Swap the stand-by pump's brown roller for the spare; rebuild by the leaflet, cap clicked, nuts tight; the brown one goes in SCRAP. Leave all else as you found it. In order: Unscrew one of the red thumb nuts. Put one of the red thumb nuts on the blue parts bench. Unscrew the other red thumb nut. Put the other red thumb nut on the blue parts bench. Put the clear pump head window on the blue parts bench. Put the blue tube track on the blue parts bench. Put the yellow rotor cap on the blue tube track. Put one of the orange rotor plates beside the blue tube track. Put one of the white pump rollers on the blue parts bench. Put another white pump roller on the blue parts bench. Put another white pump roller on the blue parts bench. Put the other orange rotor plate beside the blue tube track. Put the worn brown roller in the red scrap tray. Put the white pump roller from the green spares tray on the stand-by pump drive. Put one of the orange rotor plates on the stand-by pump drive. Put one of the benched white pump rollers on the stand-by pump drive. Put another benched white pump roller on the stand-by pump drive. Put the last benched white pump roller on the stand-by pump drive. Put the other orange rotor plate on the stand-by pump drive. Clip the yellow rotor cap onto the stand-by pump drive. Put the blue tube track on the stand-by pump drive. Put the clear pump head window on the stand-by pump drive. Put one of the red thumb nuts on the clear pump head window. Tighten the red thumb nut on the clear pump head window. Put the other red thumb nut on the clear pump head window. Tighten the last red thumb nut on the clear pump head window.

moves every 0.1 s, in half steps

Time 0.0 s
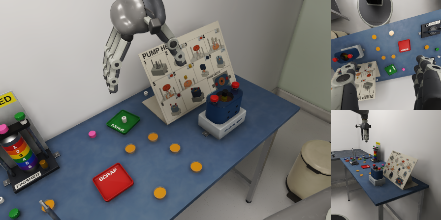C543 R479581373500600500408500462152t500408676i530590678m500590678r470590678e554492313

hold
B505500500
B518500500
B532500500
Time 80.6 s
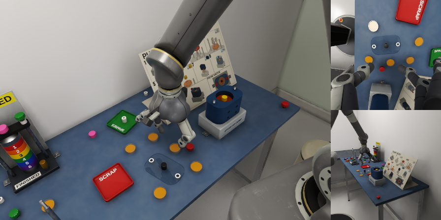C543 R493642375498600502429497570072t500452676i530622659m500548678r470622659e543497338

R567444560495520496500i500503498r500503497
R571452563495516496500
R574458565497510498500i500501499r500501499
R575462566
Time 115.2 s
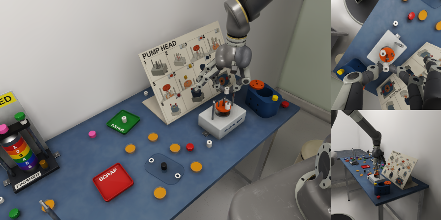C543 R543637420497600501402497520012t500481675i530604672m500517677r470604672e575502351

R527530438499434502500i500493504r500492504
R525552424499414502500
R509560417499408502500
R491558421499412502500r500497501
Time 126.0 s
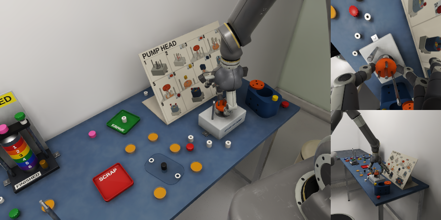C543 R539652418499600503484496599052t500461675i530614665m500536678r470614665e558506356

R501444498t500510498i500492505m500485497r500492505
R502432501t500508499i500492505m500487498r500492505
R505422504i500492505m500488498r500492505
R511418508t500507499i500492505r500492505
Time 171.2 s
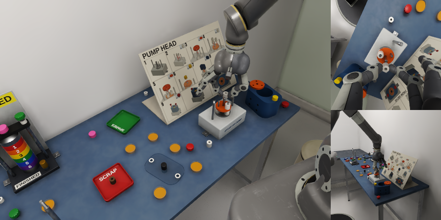C543 R541643422496600502407495535012t500480675i530595676m500516677r470598675e572505356

hold
hold
hold
R500512500
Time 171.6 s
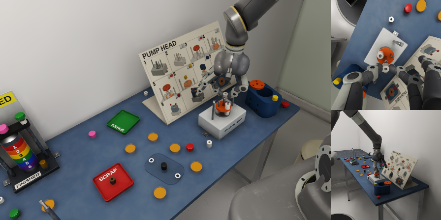C543 R541644422496600502407495535012t500480675i530595676m500516677r470598675e572505356

R500522500
R500524500
R500518500t500511496m500482493r500499500
R500512500t500504499m500494498
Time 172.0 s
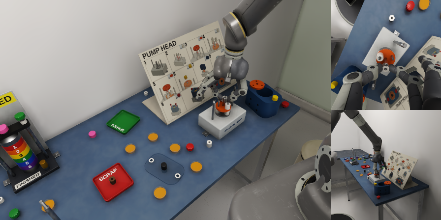C543 R541649422496600502407495535013t500480675i530595676m500516677r470598675e571508359

Rt500499500m500501500r500501500
Rt500498500m500502500r500501500
Rt500496500m500502500
Rt500496500m500503500
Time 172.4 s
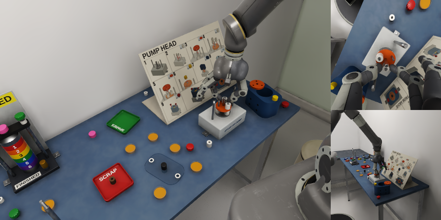C543 R541649422496600502407495535017t500479675i530595676m500519678r470599675e571508359

R500498500t500496500
R500482500t500496500
R501464498t500498500i500506497m500502500r500505497
R501444498i500516491m500502500r500514492
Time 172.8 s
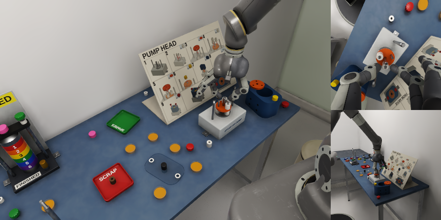C543 R541645422496600502407495535024t500474675i530596676m500522678r470599675e572506357

R497436498500502500500i500517491m500502500r500515490e507474463
R481444488499504502500i500516490m500502500r500513491
R466464475499508502500t500499501i500514490r500506495
R445496459498512499500i500512491r500507494
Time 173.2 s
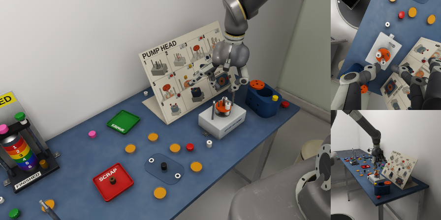C543 R538634419495600502408494538027t500474675i530616664m500524678r470612667e571500349

R435524444500514497500r500507494
R443540433498516499500i500504497r500508494
R459544425500516500500r500506495
R475546419500516500500r500506496
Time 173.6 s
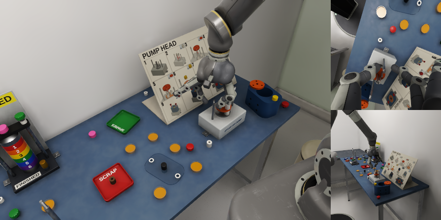C543 R526641405496600502413496549028t500473676i530624658m500524678r470616664e563499347

R488552419500516500500i500501499r500505496
R495568436500514500500r500505496
R498578459498514499500i500502498r500506494
R498568479498510499500
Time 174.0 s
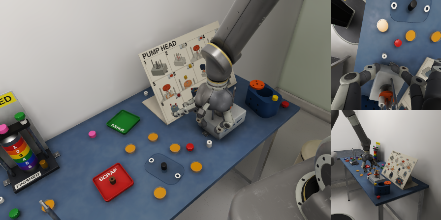C543 R524653392497600503419496558028t500473676i530623659m500524678r470621660e557501350

R499548492500504500500r500504496
R500526497r500503497
R501514498r500503497
hold
